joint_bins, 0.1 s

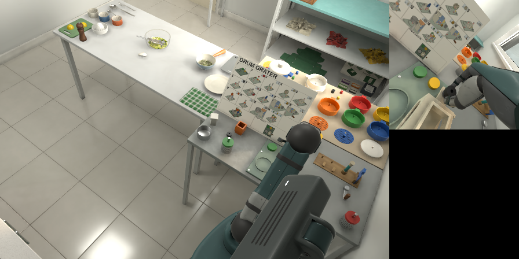R joints 80 36 108 -1 0, 177 -568 997, 0 0 -100, 18 -98 0, 14, tips 15 25 125, 15 65 126, 7 44 70. Torso joints 734. Base. Camera -20 417 2150, 41 -47 -78, -69 -72 7

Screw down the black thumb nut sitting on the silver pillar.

128 128 128 128 128 56 128 127 128 128 128 128 128 128 128 128 128 128 128
